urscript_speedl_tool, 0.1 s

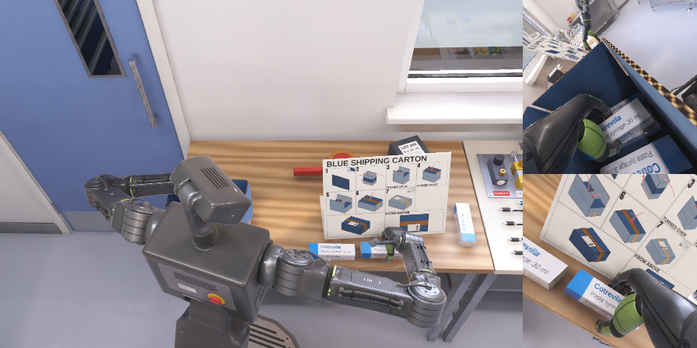R 323 1483 812, -9 99 -6, 4 6 100, 59, tips 15 10 125, 21 84 126, 4 84 126, -13 84 122, -28 85 110. L -217 1435 927, -3 100 1, -100 -3 9, 39, tips 15 -20 124, 21 -73 125, 4 -73 125, -13 -73 121, -27 -70 109. Base. Camera 2331, -5 79 62, 100 7 0

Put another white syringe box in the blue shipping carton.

speedl(in_tool([0.000, 0.000, 0.000, 0.00, 0.00, 0.00]), a=5) # right
rq_move(155) # right
set_thumb([0.000, 0.019, 0.000]) # right
set_index([0.000, -0.023, 0.000]) # right
set_middle([0.000, -0.021, 0.001]) # right
set_ring([0.000, -0.022, 0.000]) # right
set_little([0.001, -0.022, 0.002]) # right
speedl(in_tool([0.000, 0.000, 0.000, 0.00, 0.00, 0.00]), a=5) # left
rq_move(148) # left
set_thumb([0.000, 0.049, 0.005]) # left
set_index([0.000, -0.030, 0.004]) # left
set_middle([0.002, -0.025, 0.003]) # left
set_ring([0.000, -0.020, 0.000]) # left
set_little([0.000, -0.022, 0.000]) # left
set_base([0.000, 0.000, 0.00])
